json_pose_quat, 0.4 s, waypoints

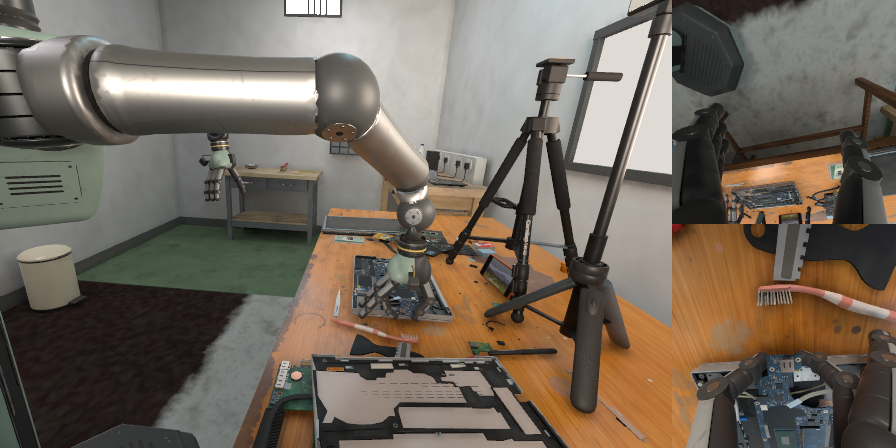R 610 -406 770, 0 -1 -100, -71 71 -1, 27, tips 0 -25 145, 23 94 136, 0 20 146, -23 94 136. L 499 294 934, 7 -15 -99, 91 42 0, 126, tips 0 76 145, 23 -74 147, 0 -74 147, -23 -74 147. Camera 90 -750 1148, 63 72 -28, 76 -65 5
{"right": {"position": [0.610, -0.406, 0.770], "rotation": [0.003, 0.384, -0.923, 0.004], "gripper": 0.027, "thumb": [0.000, -0.025, 0.145], "index": [0.023, 0.094, 0.136], "middle": [0.000, 0.020, 0.146], "ring": [-0.023, 0.094, 0.136]}, "left": {"position": [0.499, 0.294, 0.934], "rotation": [0.070, 0.535, 0.841, -0.044], "gripper": 0.126, "thumb": [0.000, 0.076, 0.145], "index": [0.023, -0.074, 0.147], "middle": [0.000, -0.074, 0.147], "ring": [-0.023, -0.074, 0.147]}}

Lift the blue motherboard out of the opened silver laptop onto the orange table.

{"right": {"position": [0.610, -0.406, 0.778], "rotation": [0.003, 0.386, -0.923, -0.003], "gripper": 0.009, "thumb": [0.000, -0.022, 0.144], "index": [0.023, 0.089, 0.139], "middle": [0.000, 0.017, 0.146], "ring": [-0.023, 0.089, 0.139]}, "left": {"position": [0.500, 0.294, 0.935]}}
